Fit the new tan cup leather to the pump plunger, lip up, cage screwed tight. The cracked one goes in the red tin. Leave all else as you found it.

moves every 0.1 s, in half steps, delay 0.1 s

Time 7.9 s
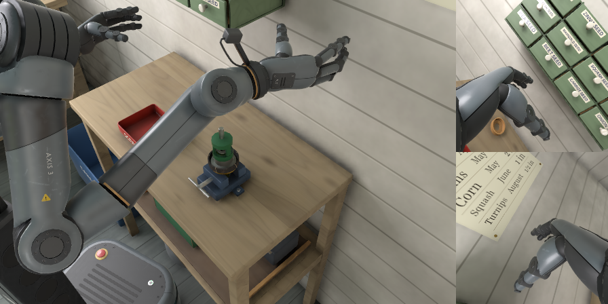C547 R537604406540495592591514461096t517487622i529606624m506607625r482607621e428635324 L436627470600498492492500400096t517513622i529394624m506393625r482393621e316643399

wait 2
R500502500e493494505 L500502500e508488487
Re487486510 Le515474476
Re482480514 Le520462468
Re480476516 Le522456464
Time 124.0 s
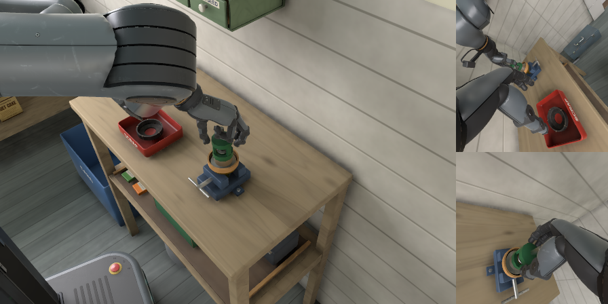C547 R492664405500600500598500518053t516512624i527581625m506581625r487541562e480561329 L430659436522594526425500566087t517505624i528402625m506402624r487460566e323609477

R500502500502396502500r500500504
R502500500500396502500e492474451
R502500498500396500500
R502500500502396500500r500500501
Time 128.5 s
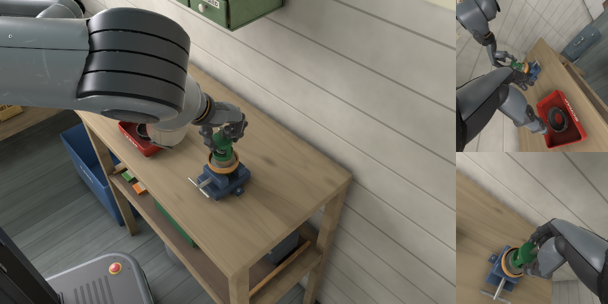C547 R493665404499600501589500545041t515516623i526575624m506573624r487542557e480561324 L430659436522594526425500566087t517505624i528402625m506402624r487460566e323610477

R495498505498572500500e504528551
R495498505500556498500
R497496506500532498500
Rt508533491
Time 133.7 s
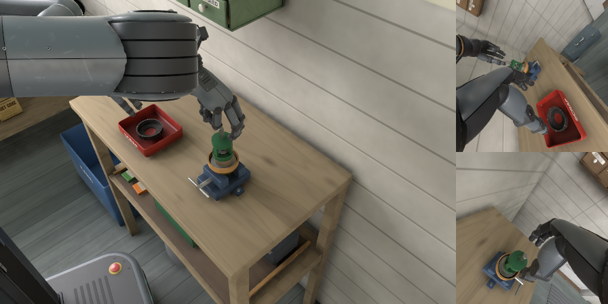C547 R492650401502600501580499440069t515504623i527590625m506589625r487540563e480564334 L430659437522594526425500566087t517505624i528402625m506402624r487460566e323610477

R502478432505466489500t501499500r500500504
R501486426506466487500t501500500
R499488425506468487500e478472403
R499488427505470489500e470470404
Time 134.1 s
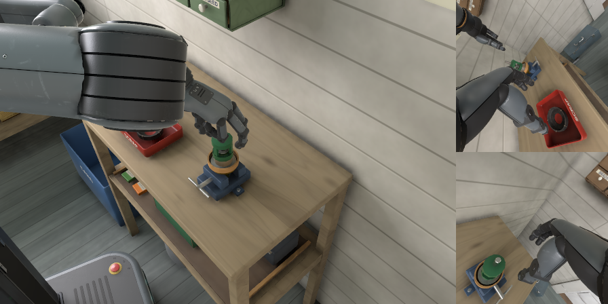C547 R493646386511599508592493462070t517503623i528590625m506590625r487540566e477557313 L430659436522594526425500566087t517505624i528402625m506402624r487460566e323610477

R500488436505472489500e463478405
R500492452505478491500e467484427
R500496470503486494500
R502498486
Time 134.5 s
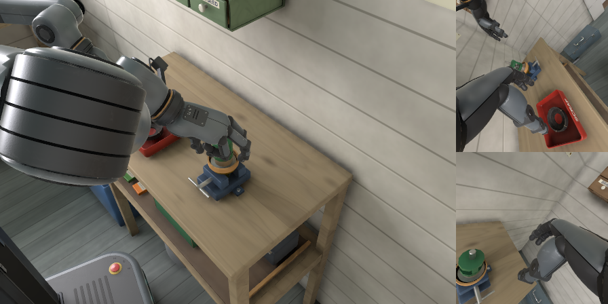C547 R493644375516598513596487477070t517503623i528590625m506590625r487540567e471554298 L430659436522594526425500566087t517505624i528402625m506402624r487460566e323610477

R500500498500498500500
hold
hold
hold
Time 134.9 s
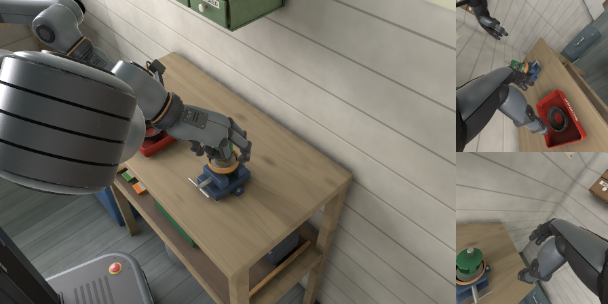C547 R493644375516598513597488478070t517503623i528590625m506590625r487540567e470553297 L430659437522594526425500566087t517505624i528402625m506402624r487460566e323610477

hold
R502498498
R502498498
hold
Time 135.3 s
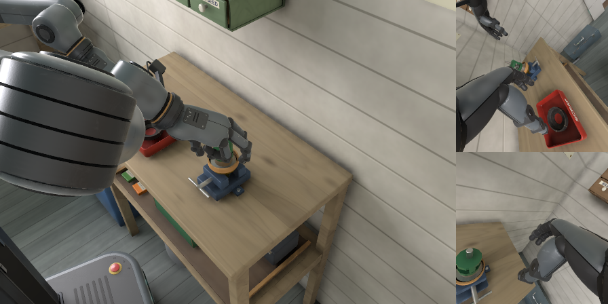C547 R494644374516598513597487478070t517503623i528590625m506590625r487540567e470553297 L430659436522594526425500566087t517505624i528402625m506402624r487460566e323610477

hold
hold
hold
hold
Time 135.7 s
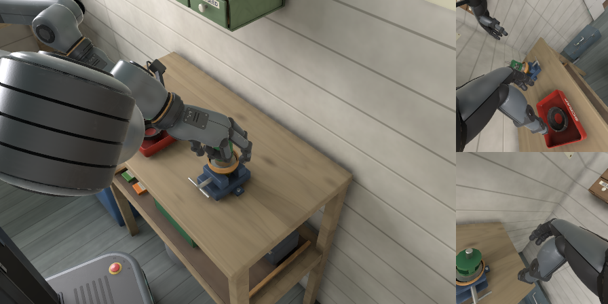C547 R494644374516598513597487478070t517503623i528590625m506590625r487540567e470553296 L430659436522594526425500566087t517505624i528402625m506402624r487460566e323610477

hold
hold
hold
hold
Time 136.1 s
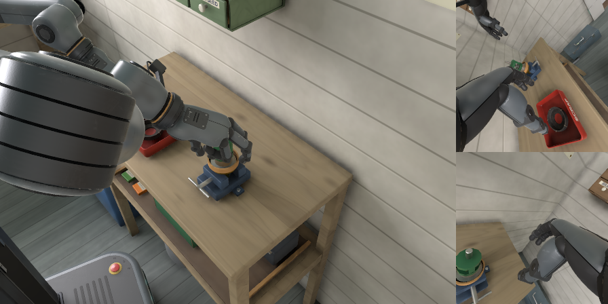C547 R494644374516598513597487478070t517503623i528590625m506590625r487540567e470553296 L430659436522594526425500566087t517505624i528402625m506402624r487460566e323610477

done
